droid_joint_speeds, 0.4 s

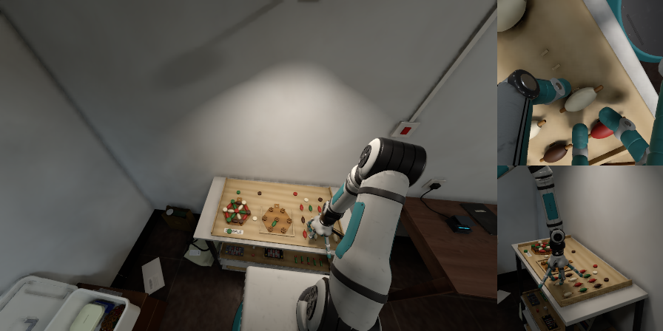R joints 20 46 123 -1 11 -109, 431 -135 48, 0 0 -100, 1 100 0, 43, tips 0 -29 147, 113 -37 129, 17 23 147, -18 24 146, -113 -36 129. Torso joints 785. Base. Camera 23 194 954, 70 7 -71, 10 -99 0

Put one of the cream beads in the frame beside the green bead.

[0.00, 0.11, -0.05, 0.00, -0.06, 0.00, 0.89, 0.000, 0.020, 0.000, 0.000, 0.000, 0.000, -0.011, -0.016, 0.001, 0.011, -0.014, 0.001, 0.000, 0.000, 0.000, 0.000, 0.000, 0.000, 0.000]
